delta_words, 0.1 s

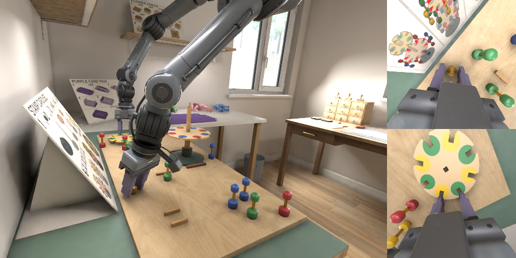R -324 304 994, 2 98 -17, -99 0 -13, 40. L -145 303 497, -29 94 18, 51 -1 86, 34. Base. Camera 335, 2 25 97, 100 -6 0

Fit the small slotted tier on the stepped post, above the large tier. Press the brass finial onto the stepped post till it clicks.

R close 40 L right 0 close 34 B500500500
